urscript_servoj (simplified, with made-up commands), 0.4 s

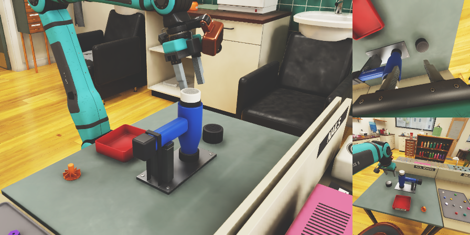R joints 5 -26 119 0 69 2, 458 -40 182, 31 -4 -95, 14 99 1, 64. Camera 870 -783 477, -48 77 -42, 85 53 1
servoj([0.0957, -0.4573, 2.0730, -0.0085, 1.2031, 0.0426])
rq_move(107)

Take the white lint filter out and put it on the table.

servoj([0.2548, -0.4890, 2.0192, -0.0110, 1.0418, 0.0139])
rq_move(108)
